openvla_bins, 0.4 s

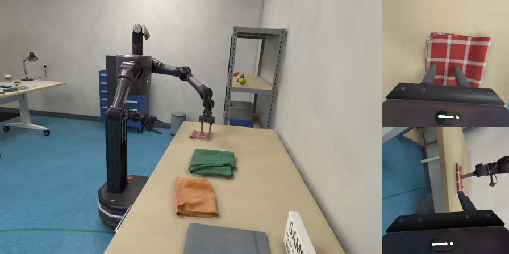R -205 14 1894, 89 42 20, 46 -83 -32, 65. L 107 40 1897, -9 99 10, -99 -10 12, 44. Base. Camera 1417, 6 -95 -29

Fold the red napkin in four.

128 128 128 128 128 127 151 129 129 128 128 128 128 103 128 128 128
